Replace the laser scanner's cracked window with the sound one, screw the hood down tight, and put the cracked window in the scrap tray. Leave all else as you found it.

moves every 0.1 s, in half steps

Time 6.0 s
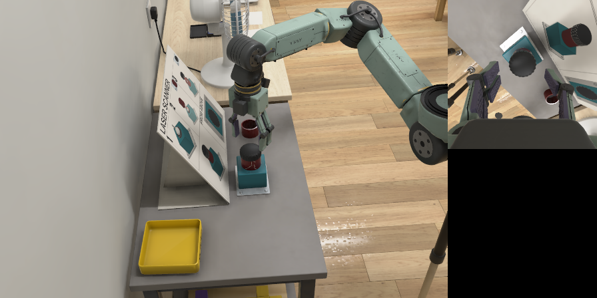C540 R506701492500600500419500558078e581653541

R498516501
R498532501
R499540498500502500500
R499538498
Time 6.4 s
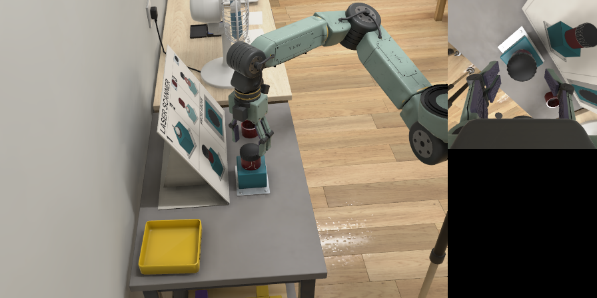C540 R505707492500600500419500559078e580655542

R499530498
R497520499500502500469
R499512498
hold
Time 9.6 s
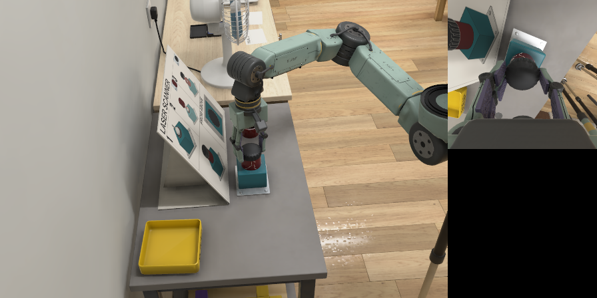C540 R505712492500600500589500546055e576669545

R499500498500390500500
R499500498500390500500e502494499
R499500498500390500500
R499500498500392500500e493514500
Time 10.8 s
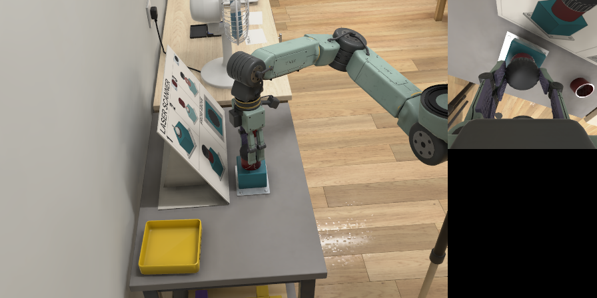C540 R505712492500600500459500591056e574673546

R500500500500554500500
R500500500500590500500
R500500500500606500500
R500500500500608500500
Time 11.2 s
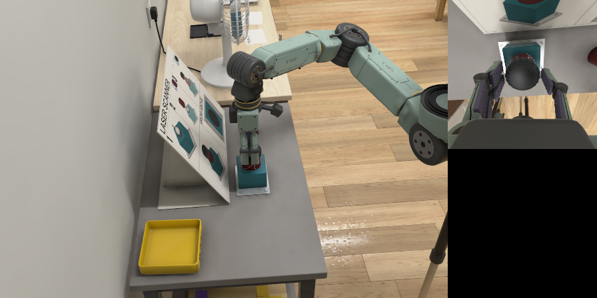C540 R505712492500600500515500599065e576669545

R500500500500610500500
R500500500498608501500
R500500500498610501500
R501500502500610500500e513460491
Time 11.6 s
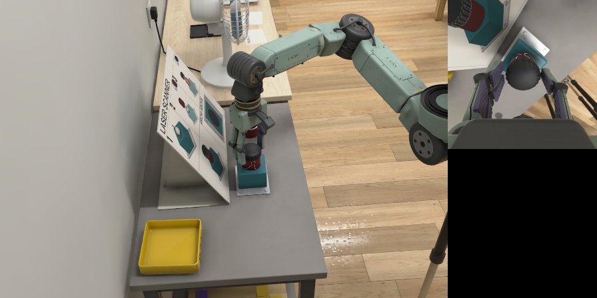C540 R505712492500600500584500554065e578662544

R500500500500608500500e506478494
R500498500498610501500e502494499
R500500500498608501500e504494499
R500500500500608500500e500502500
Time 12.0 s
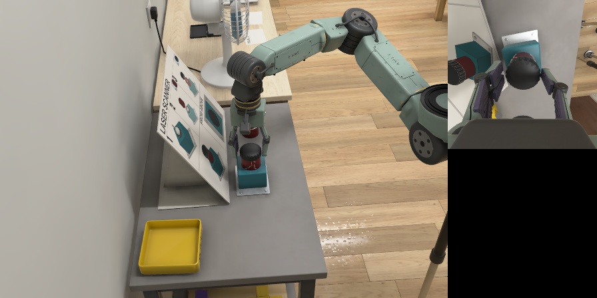C540 R505712492500600500597500474065e579658543

R500500500500610500500e497504499
R500500500500610500500e499506503
R500500500500608500500
R500500500498608501500e500502500
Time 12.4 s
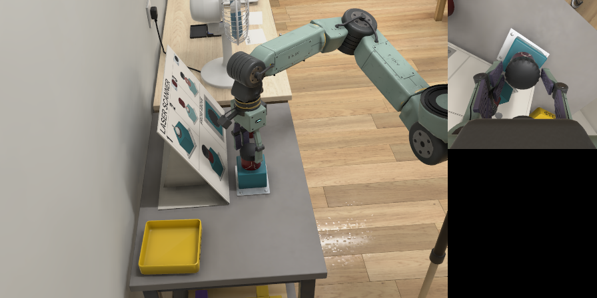C540 R505712492500600500545500411065e579658543

R500500500498608501500e501504502
R500500500500610500500e498504501
R500498500500608500500e501500502
R500500500500610500500e498504501
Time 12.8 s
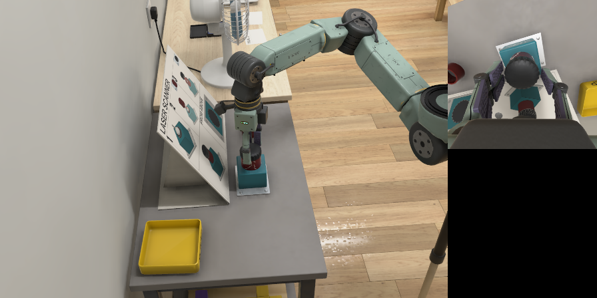C540 R505712492500600500465500406065e579659543

R500502500500610500500e497502499
R500500500500600500481
R500500500500556500500
R500500500500506500500
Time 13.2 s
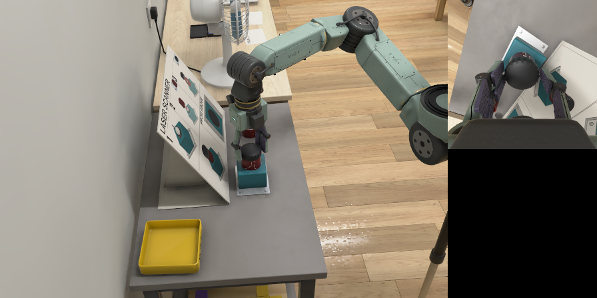C540 R505712492500600500414500449059e579657543

R500500500500450500500
R500500500500408500500
R500500500500392500500
R498500501500392500500
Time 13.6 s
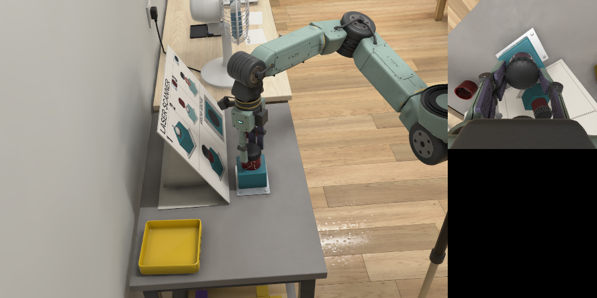C540 R505712492500600500455500410055e578662544

R498500501500390500500
R498500501500390500500
R498500501500388500500e497512502
R498500501500388500500
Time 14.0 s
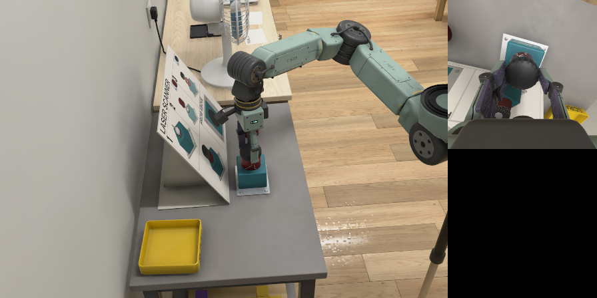C540 R505712492500600500538500407055e576668545

R498500501500392500500e496510501
R498500501500390500500e502492499
R498500501500392500500
R498500501500392500500e499498498
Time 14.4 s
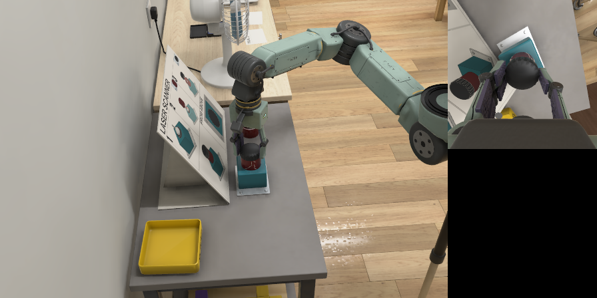C540 R506712492500600500594500466055e576669546

R497500499500392500500e501492497
R497500499500394500500
R497500499500390500500e498494497
R497500499500388500500e502492499
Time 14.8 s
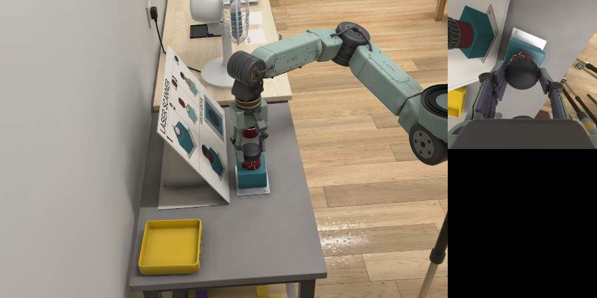C540 R506712492500600500588500547055e576668545

R497500499501392502500e497504499
R497500499501392502500e502494499
R497500499500390500500
R497500499500392500500
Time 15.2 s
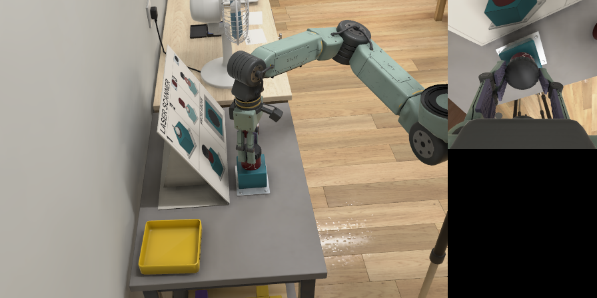C540 R506712492500600500525500597055e576669545

R497500499500392500500
R497500499501400502500
R497500499500436500500
hold
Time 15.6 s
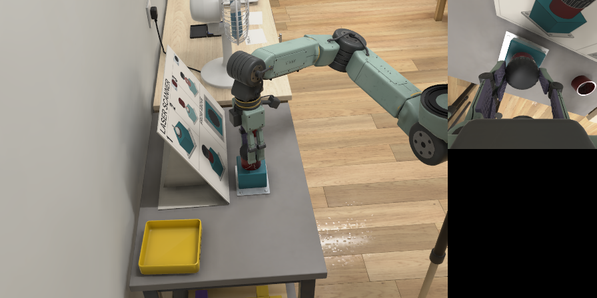C540 R505712492500600500458500591055e574674546

hold
hold
R497500499498506501510e507484500
R499500498498518501500e513466498
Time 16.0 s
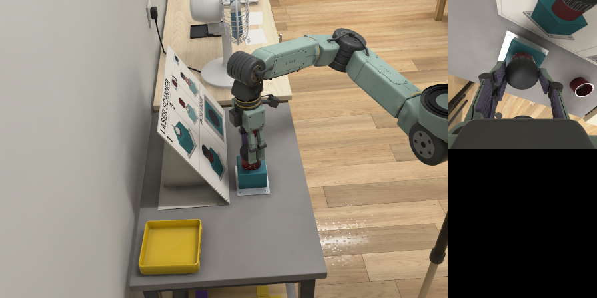C540 R505712492500600500458500591055e574673546

R499500498500556500500e517454496
R500500500500592500500
R498500501500608500500
R500500500500608500500e508480497
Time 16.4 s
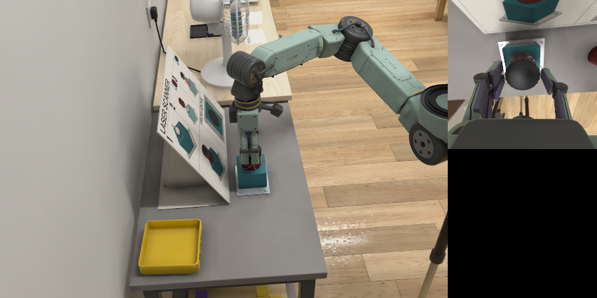C540 R505712492500600500516500599065e577664544

R500500500500608500500
R500500500498610501500
R500500500498608501500
R500500500500610500500e505488497
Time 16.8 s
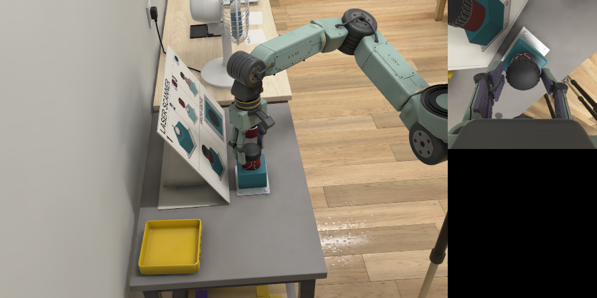C540 R505712492500600500584500554065e579658543

R500500500500608500500e498512504
R500500500500612500500
R500500500500610500500e498504501
R500498500500608500500
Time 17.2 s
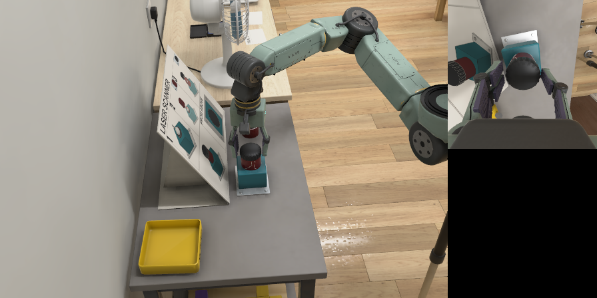C540 R505712492500600500596500474065e579659543

R500500500498608501500e501502502
R500500500500606500500e499504503
R500500500500608500500e497508502
R500500500500608500500e498506501
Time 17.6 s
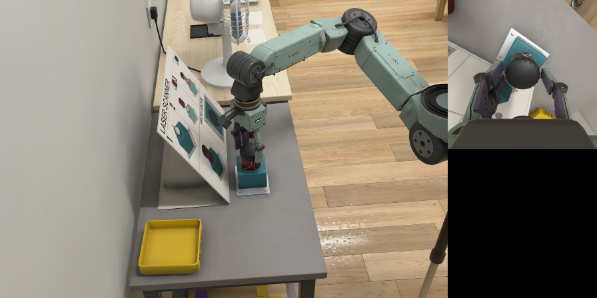C540 R505712492500600500546500411065e579659544

R500500500500610500500e502496499
R500500500500610500500e500500500
R500500500500610500500
R500500500500610500500e501502502
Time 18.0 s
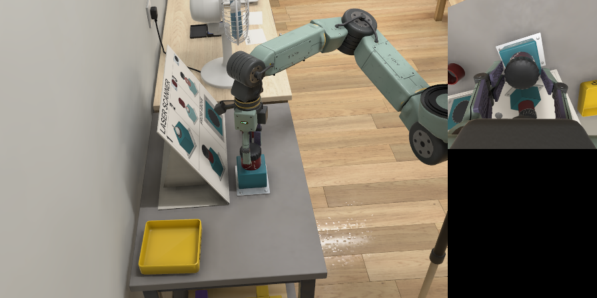C540 R505712492500600500464500407065e579658543

R500500500500608500500e501502502
R500502500500600500481e503496501
R500500500500556500500
R500498500500502500500
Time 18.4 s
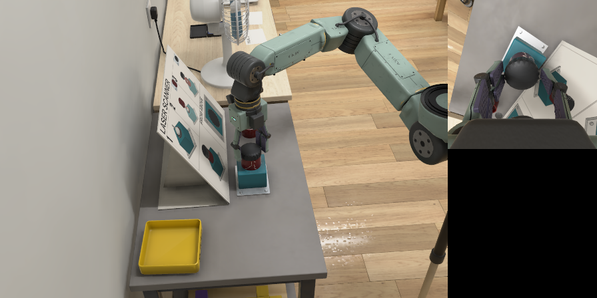C540 R505712492500600500414500449062e579658543

R500500500500448500500
R498500501500410500500e489538509
R498500501500394500500
R498500501500392500500
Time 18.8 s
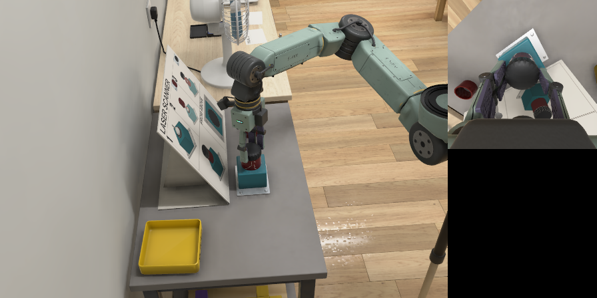C540 R505712492500600500456500410055e577664545

R498500501498392501500
R498500501498390501500e497512502
R498500501498390501500e503498501
R498500501498392501500
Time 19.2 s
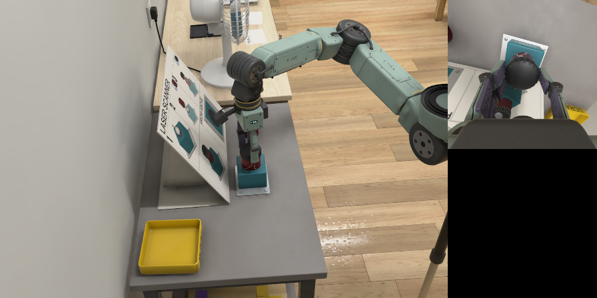C540 R505712492500600500537500407055e576667545

R498500501498390501500e503498501
R497500499500388500500
R497500499500392500500e499508503
R497500499498392501500e502494499
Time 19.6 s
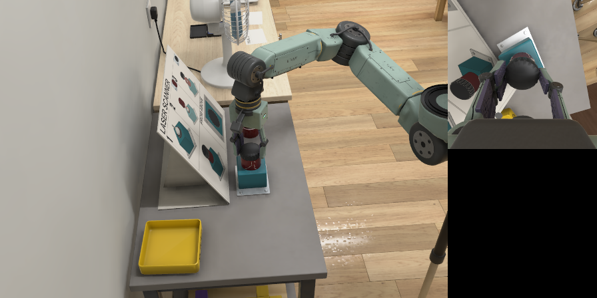C540 R506712492500600501594500465055e576668545

R498500501498390501500
R497500499500392500500e500500500
R497500499500392500500e502492499
R497500499500390500500
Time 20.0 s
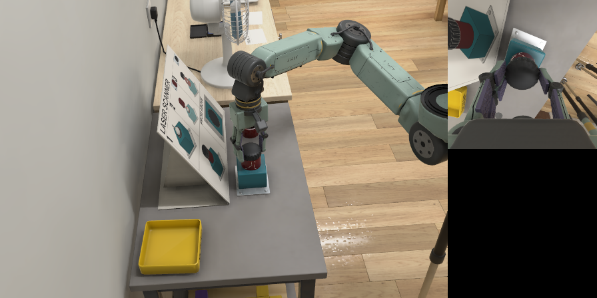C540 R506712492500600500589500546055e576668545

R497500499500390500500e499496498
R497500499500390500500e501492497
R497500499500390500500e496502498
R497500499500390500500e499496498
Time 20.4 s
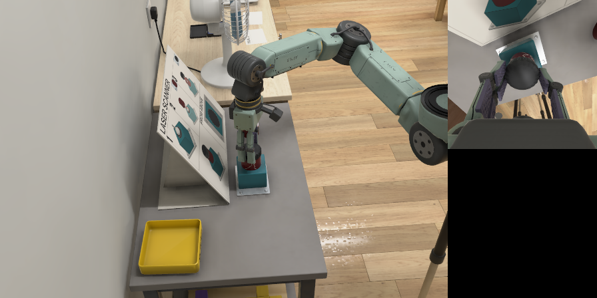C540 R506712492500600500525500597055e576668545

R497500499500390500500
R497500499501400502500
R497500499501436502500
R499500498500478500500
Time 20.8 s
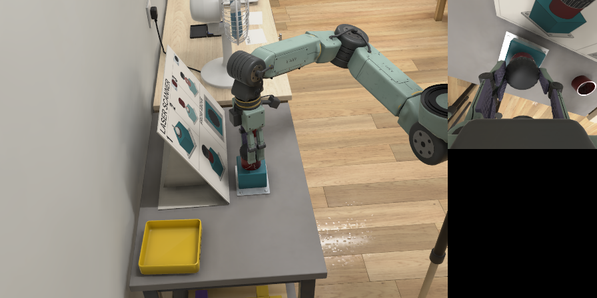C540 R505712492500600500458500591055e575671546

hold
hold
R499500498500506500510
R497500499500518500500
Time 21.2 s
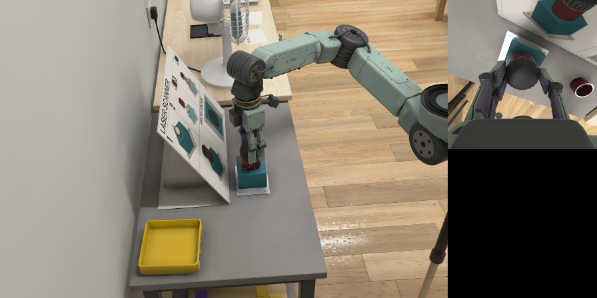C540 R505712492500600500458500591055e575671546

R499500498500556500500
R500500500500592500500e512468497
R501500502500606500500
R500500500500608500500
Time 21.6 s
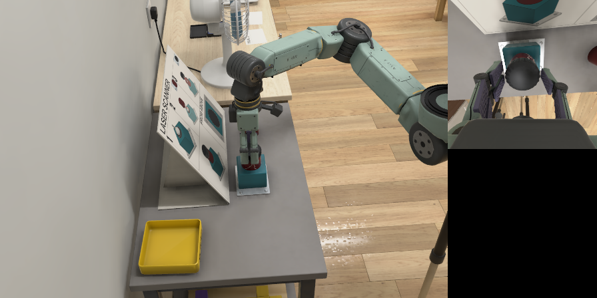C540 R505712492500600500517500599065e577665545

R500500500500608500500
R500500500500610500500
R500500500500608500500e507482496
R500500500498606501500e504494499
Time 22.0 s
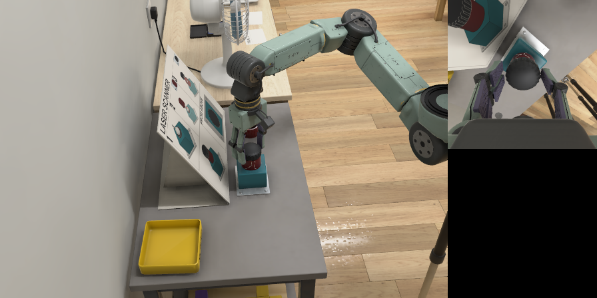C540 R505712492500600500584500554065e579659543

R500500500498608501500e504494499
R500498500500608500500e498504501
R500500500500610500500
R500500500500608500500e500500500
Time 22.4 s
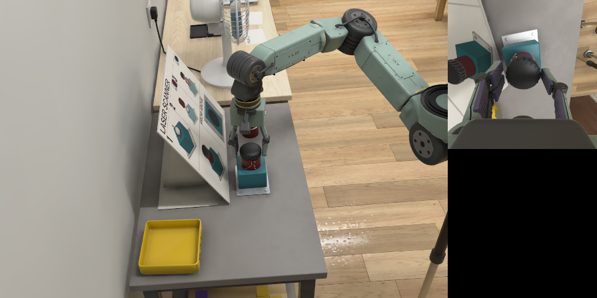C540 R505712492500600500597500474065e579658543

R501500502500610500500e500500500
R500500500500608500500e497508502
R500500500500610500500
R500500500500608500500e500500500
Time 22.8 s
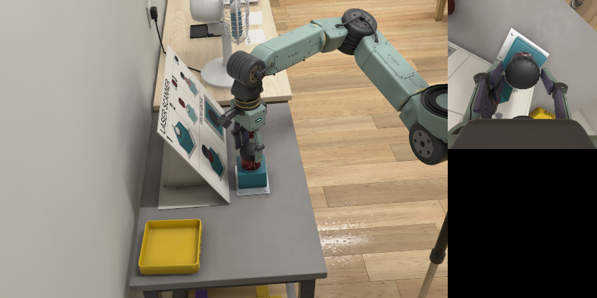C540 R505712492500600500546500411065e579658543

R500500500500608500500e499506503
R500500500498608501500e499508503
R500500500500612500500e501502502
R500500500500608500500e501494497
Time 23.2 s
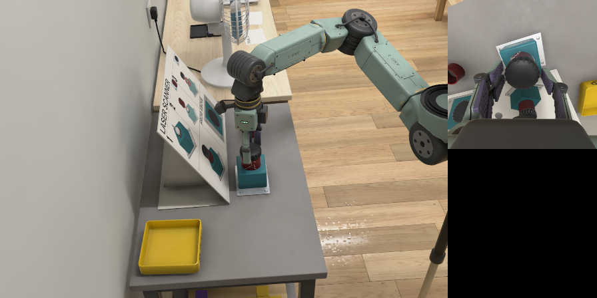C540 R505712492500600500464500407065e579659544

R500500500500608500500e500500500
R500500500500600500481
R500500500500556500500
R500500500500502500500
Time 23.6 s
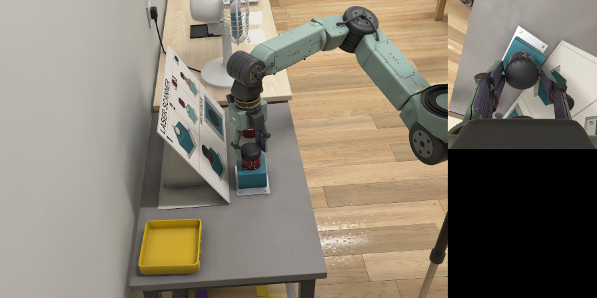C540 R505712492500600500414500448061e579657543

R500500500500450500500e493526507
R499500498500410500500
R499500498500392500500
R499500498500390500500
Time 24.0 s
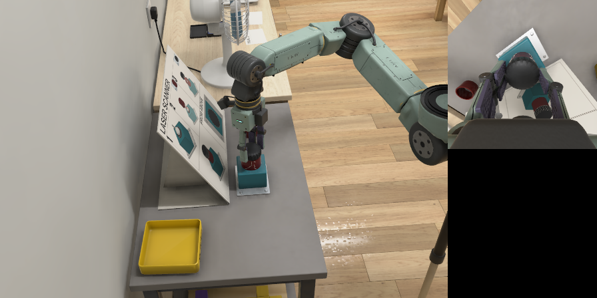C540 R505712492500600500455500411055e578663544

R499500498500388500500
R500500500500392500500
R498500501500392500500e501502502
R498500501500390500500
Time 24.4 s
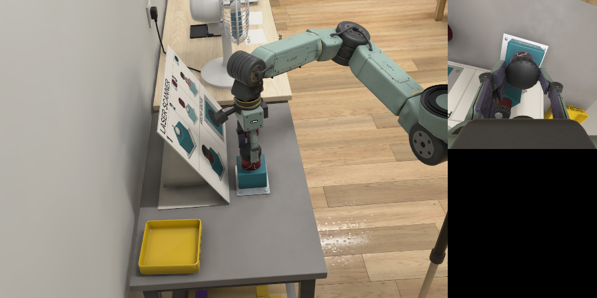C540 R505712492500600500538500407055e576668545

R498500501500392500500e500498500
R497500499500392500500e502492499
R498500501500392500500
R498500501500392500500e502496499
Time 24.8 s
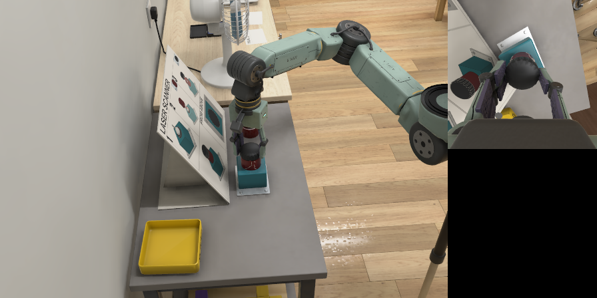C540 R505712492500600500594500465055e576669545

R498500501500392500500
R498500501500390500500e498506501
R497500499500390500500e502492499
R497498499500392500500
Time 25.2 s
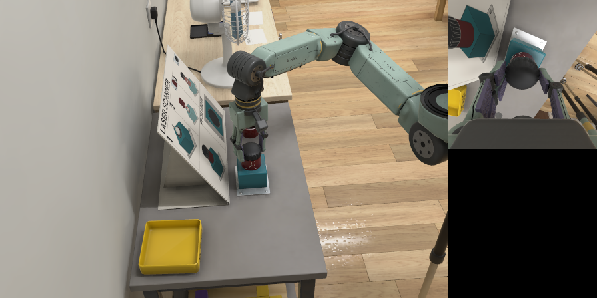C540 R506712492500600500588500547055e576668545

R497498499500392500500e502494499
R497498499500392500500e503488498
R497496499500392500500
R497496499500390500500e499496498
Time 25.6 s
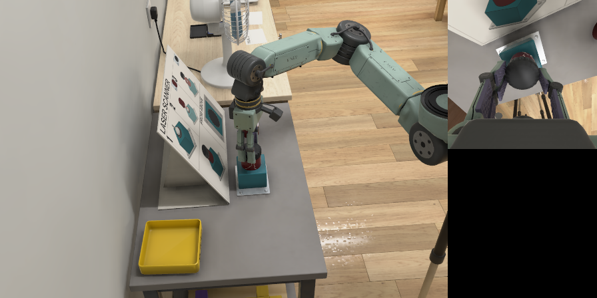C540 R506712492500600500525500597055e576669545

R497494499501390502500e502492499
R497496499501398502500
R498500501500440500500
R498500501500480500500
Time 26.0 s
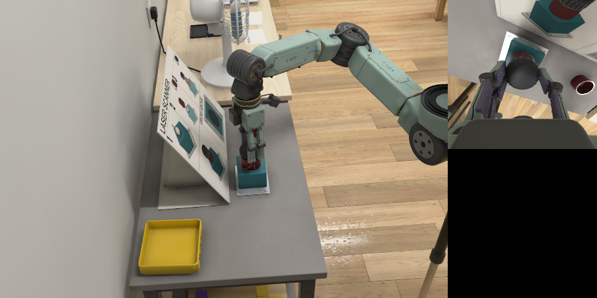C540 R505711492500600500458500591055e575669545

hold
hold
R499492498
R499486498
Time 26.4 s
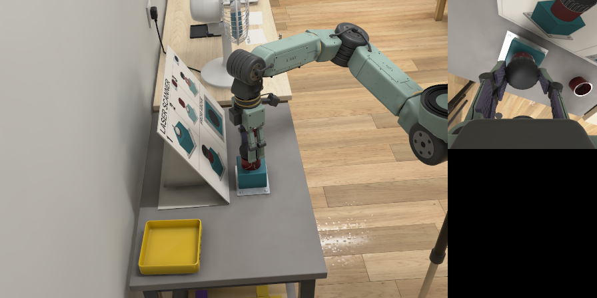C540 R505710492500600500457500590055e575669545

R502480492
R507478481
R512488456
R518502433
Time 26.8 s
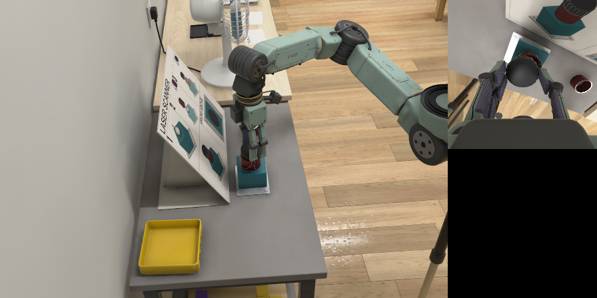C540 R507706487500600500457500590056e574667543

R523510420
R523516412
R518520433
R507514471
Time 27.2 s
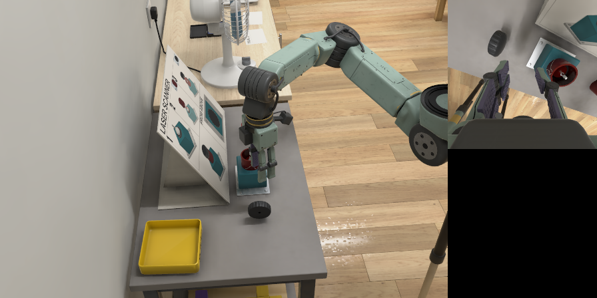C540 R511710470500600501457499590046e567666539

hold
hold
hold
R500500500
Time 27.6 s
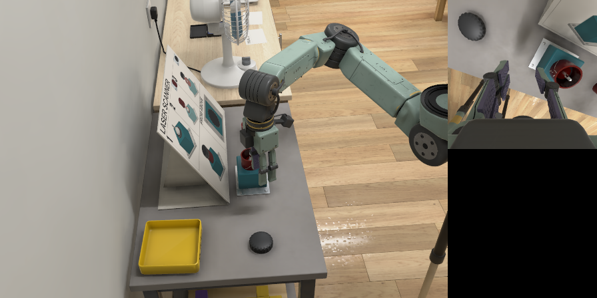C540 R511710469500600500457500590046e567666539

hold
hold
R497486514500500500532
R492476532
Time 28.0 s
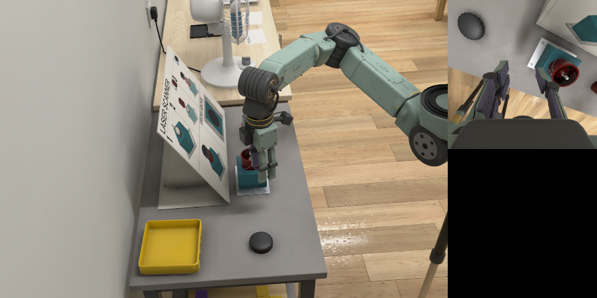C540 R511708471500600500457500590049e567666539

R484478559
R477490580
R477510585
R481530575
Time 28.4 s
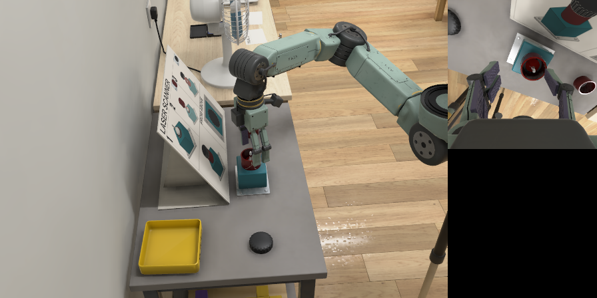C540 R506708488500600500457500590078e573668544

R488544544
R497548514
R500538500
R499528498500500500470
